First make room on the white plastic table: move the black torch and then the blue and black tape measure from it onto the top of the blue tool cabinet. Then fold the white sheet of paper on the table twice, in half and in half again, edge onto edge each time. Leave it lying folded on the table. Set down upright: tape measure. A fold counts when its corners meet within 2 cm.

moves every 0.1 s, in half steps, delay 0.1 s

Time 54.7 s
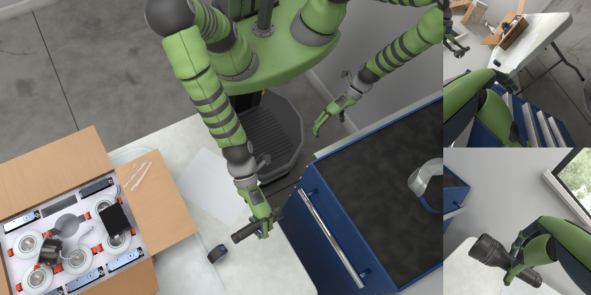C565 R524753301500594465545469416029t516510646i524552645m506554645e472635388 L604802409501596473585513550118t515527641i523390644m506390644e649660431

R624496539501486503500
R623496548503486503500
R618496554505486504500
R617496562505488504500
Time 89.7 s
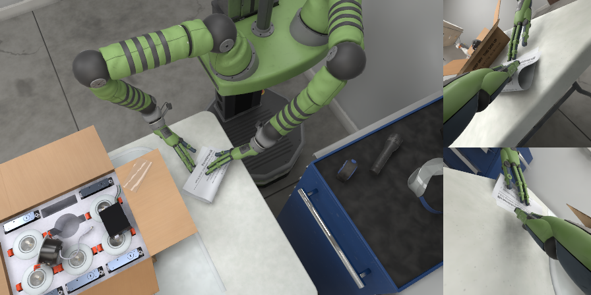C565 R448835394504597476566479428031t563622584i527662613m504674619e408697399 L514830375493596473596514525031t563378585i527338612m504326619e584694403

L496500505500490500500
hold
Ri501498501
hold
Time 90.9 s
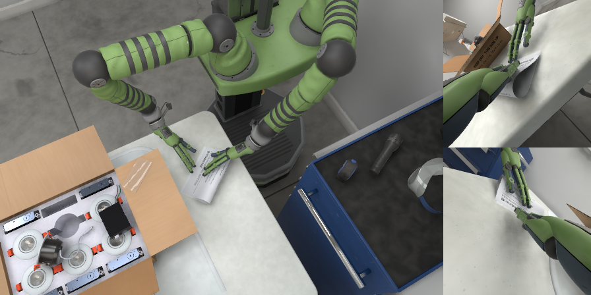C565 R448835394504597476566480428031t563622584i528663612m504674618e408697399 L511830377495596473595513529031t563378585i527338612m504326619e578693404

hold
hold
Ri499499501
hold
Ri499498501 L502500501
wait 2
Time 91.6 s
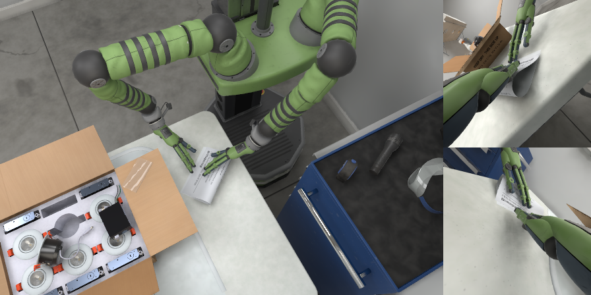C565 R448835394504597476566479428031t563622584i527662612m504674619e408697399 L511830376495596473595513529031t563378585i527338612m504326619e578693404

Ri499499501
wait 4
R498492504i500500501
R498482506e506472502
R491476516505502504500i500501500e503470510
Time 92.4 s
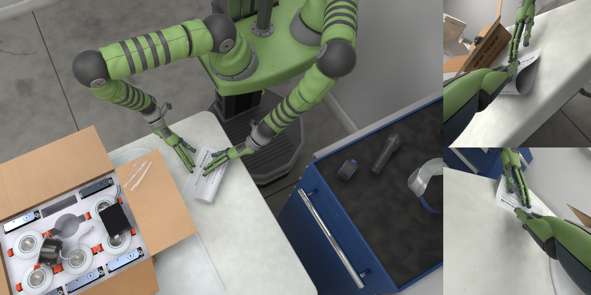C565 R448835394504597476566479428031t563622584i527662612m504674619e408697399 L511830376495596473595513529031t563378585i527338612m504326619e578693404

R484478528505504504500m501493506e498474516
R478480532503506503500m500497503 L496498505
R482484529m499501499 L491498507500498500500
R491490518502504501500m498506494 L488498508
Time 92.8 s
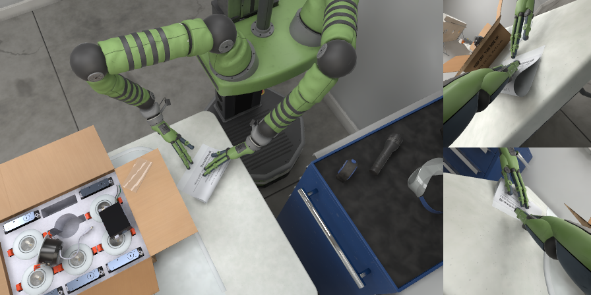C565 R445831398502597478565482426027t563622584i527663613m507665627e408692402 L511830376495596473595513529031t563378585i527338612m504326619e578693404

Rm498507493 L489498506
R499498502m499506494
hold
L499498502
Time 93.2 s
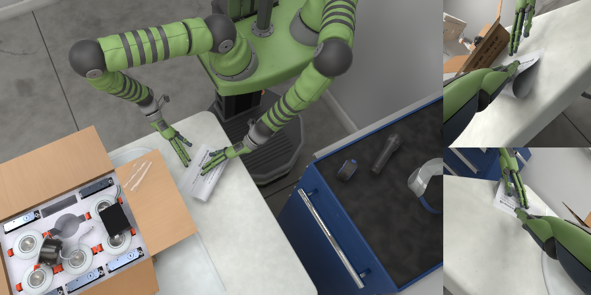C565 R444830400501598479564483425031t563622584i527663613m505673620e408691403 L509830377495596473594513530031t563378585i527338612m504326619e575693405

R501498503
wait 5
R502500501
hold
hold
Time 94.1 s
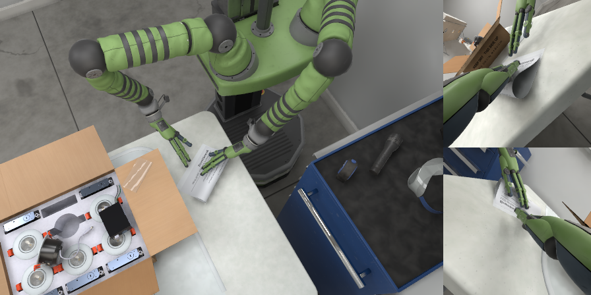C565 R444830400501598479564483425031t563622584i527663613m505674619e408691403 L509830377495596473594513530031t563378585i527338612m504326619e575693405

R501498503
hold
R505500504498504499500
R513506510500512500500
R519512512500520500500
R523516513500522500500
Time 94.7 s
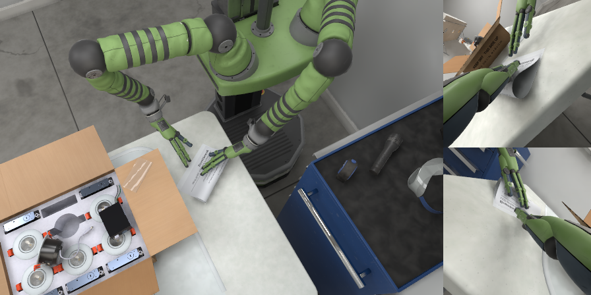C565 R444831400501598478563483424031t563622584i527663613m505674619e407692404 L509830377495596473594513530031t563378585i527338612m504326619e575693405

R517520511500518500500
R510524508
R505522504
R501514503i501499500m500499500
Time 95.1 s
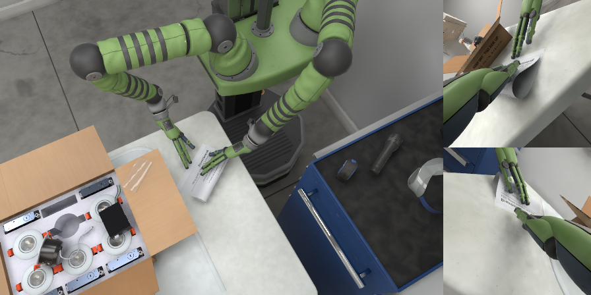C565 R448834402498598479553483417032t563622584i526663612m504675617e405699406 L509830377495596473594513530031t563378585i527338612m504326619e575693405

Ri501496504m500497503 L497500503
Ri502497502m500496504 L492498503500502500500
R499502502503500503500i502497503 L489498506
Ri502496504 L486498507500504500500
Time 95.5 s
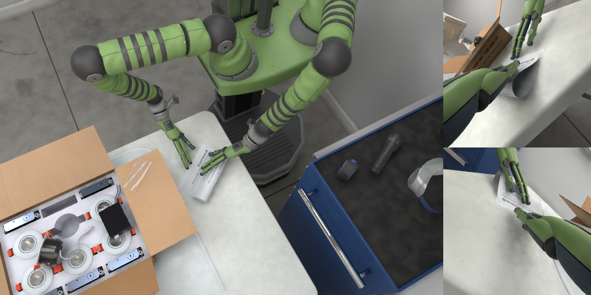C565 R448836402499597477552481417033t563622584i526664609m504677615e404701407 L508830378495596473595513530031t563378585i527338612m504326619e575693405

L488498508
Ri501496505
Rm500496505
Ri502495506
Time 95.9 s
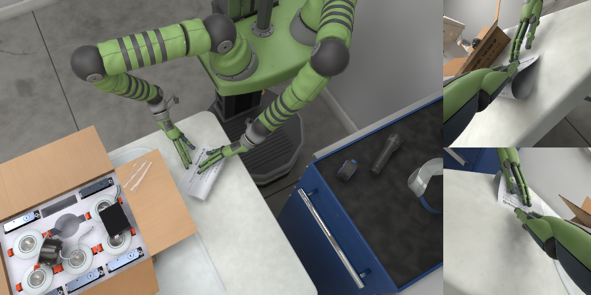C565 R448836402499597476552480417033t563622584i527664610m504676615e404701407 L506830378494596473595513528031t563378585i527338612m504326619e573693405

Rm500496506
Ri502495506m499495507
Ri502495507m499494508 L502502501500502500500
Ri501495506m499496505 L503506499500506500500
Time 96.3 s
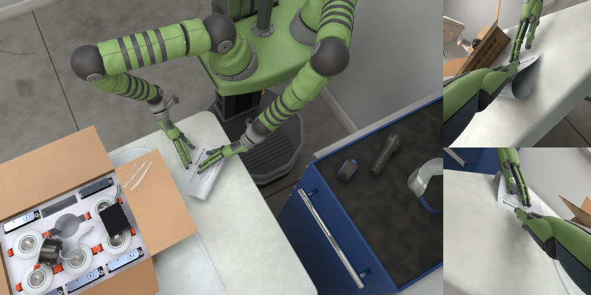C565 R448836402499597476552480417032t563622584i527663611m505676617e404701407 L506830379494596473595513528031t563378585i527338612m504326619e573693405

Ri502496505m499495505 L503512499
Rm499494506 L502516501
R500496506i502497503m499494507 L501516503
R499480513i502497503m499496504
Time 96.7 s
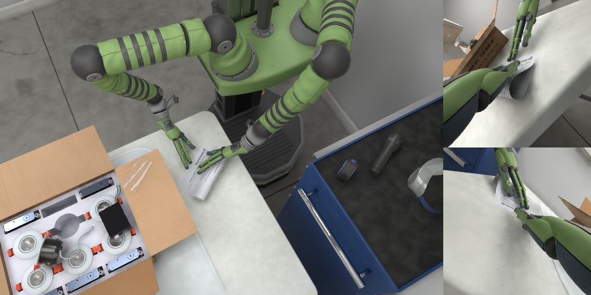C565 R448835402500597475552479417031t563622584i527662613m504674620e404701408 L506833378494596474596513526031t563378585i527338612m504326619e575695405

R508470527507496505500i501498501
R529468546506494502500m501498501 Lm500501501
R546482551504494502500i499502497m501501498
R554502543i499503497m501505494 Li501501502
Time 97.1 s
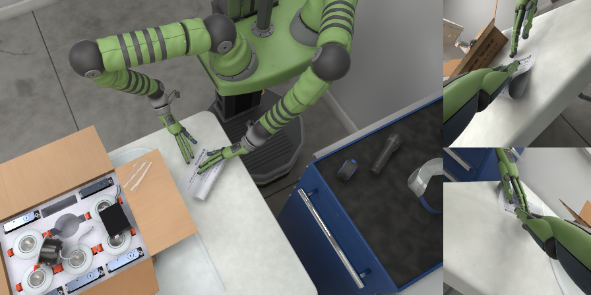C565 R451831407499597478554482418025t563622584i528659615m504666628e404698408 L506833378493596473596514526032t563378585i527337611m504326618e575697404

R544522524i499502498m500507493 L502500501
R526534511
R509532504m501505494 Li501502502m500501501
Rm502504495
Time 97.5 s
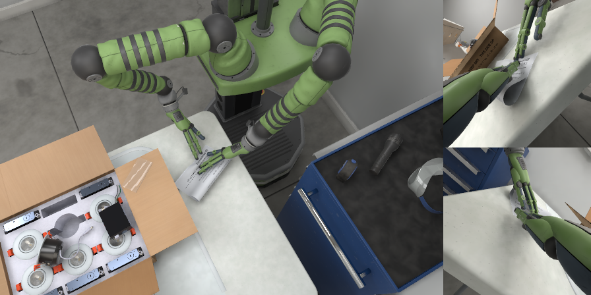C565 R458834411499597477555481418031t563622584i527662612m502674620e402705410 L506833378493596473596514526032t563378585i527337612m504326618e575697404

Rm503501498 Li501502502m500501501
R500506500m504502496
Li501502502
Ri500498503m505501496
Rm505501496 L502490501499502497500m501501501
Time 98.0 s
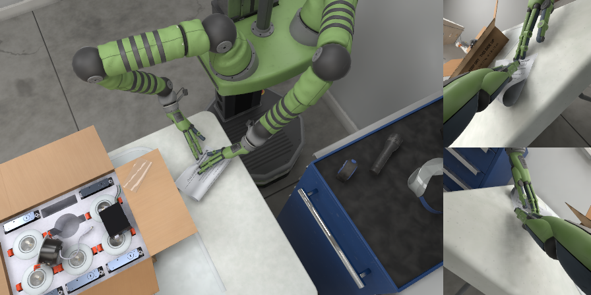C565 R458836412500597476554480419033t563622584i527664610m502676616e402708411 L506833378493596473596514526031t563378585i527337612m504326619e576697404

R500502500505498504500i499496505 L505470498499504497500
R500502500m502497501 L509452482i502502502
Ri500494506m498499503 L516442455500498500500i500500499m500499500
Ri501494507 L523448427500490500500i499499499m499499499
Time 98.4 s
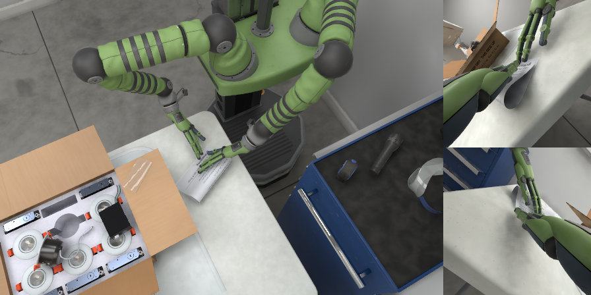C565 R458836411500597476555480419033t563622584i526665609m507676613e402708411 L507829377493596473596514524030t563378585i528339614m505327620e577693405

Ri501494507m497498504 L527458407500486500500
Ri501493508m498496506 L524470408500484500500i500499499
Rm498495507 L520480424500488500500
Ri502493508 L513486451500492500500
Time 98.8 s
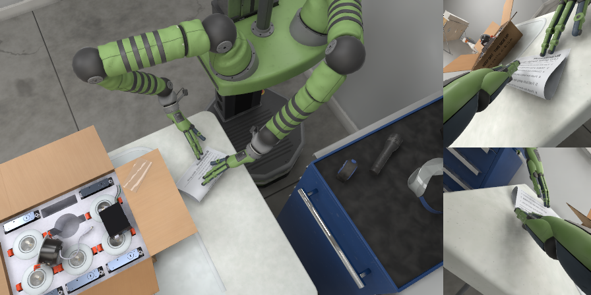C565 R458836411500597476555480419033t563622584i526664610m505677615e402708411 L511821362495596473594513531031t563378585i527338613m504326619e583689404

Ri502493508m498494507
hold
Ri503493507m497494507
Ri503493507
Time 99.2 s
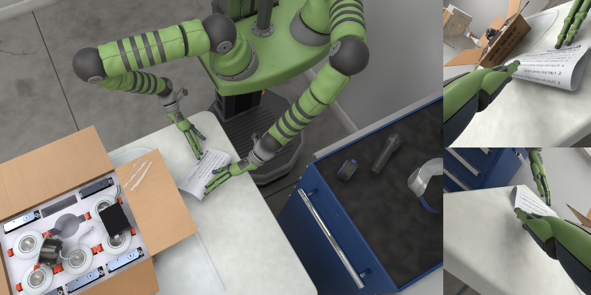C565 R458836411501597475555479419032t563622584i526663612m505676617e402708411 L513820356496596473593513534031t563378585i527338612m504326619e585690404

Rm497494507
Ri504494507m497493507
hold
L504508495
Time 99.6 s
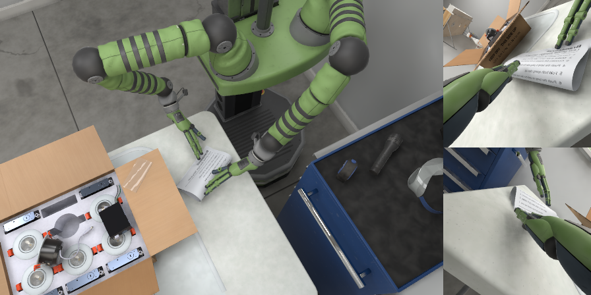C565 R458835411501597475555479419031t563622584i526662612m505675618e402708411 L513820356496596473593513534031t563378585i527338612m504326619e585690404

Ri504494506m497493507 L510526487
L514548482
Ri505494506 L509562489
L504564495
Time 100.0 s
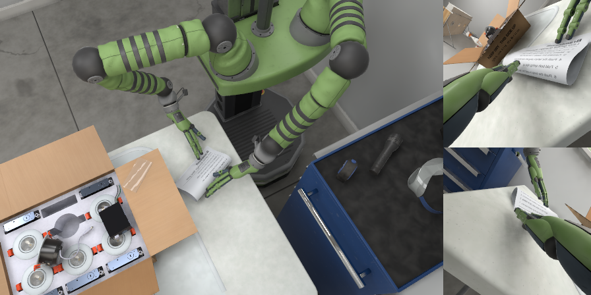C565 R458835411501597475555479419031t563622584i526662613m505674618e402708411 L514824354496596473593513534031t563378585i527338612m504326619e586694402

Ri505494506m496493507 L500556500
L501524503
L501480503
L512450518i500501502
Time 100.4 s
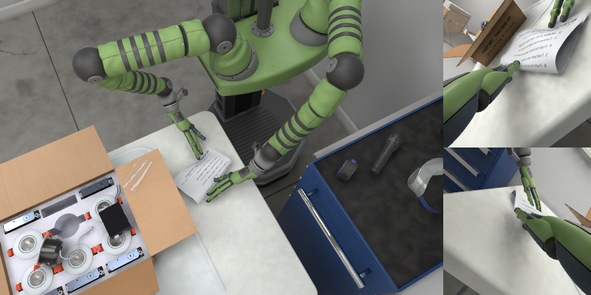C565 R458835411501597475555479419031t563622584i527662613m504674618e402708411 L515834353496596473593514535032t563378585i527337610m504325617e587704401

Rm496494508 L526436543
Ri505495505 L547450575
Rm496493508 L562472598
Rm496493507 L570490610
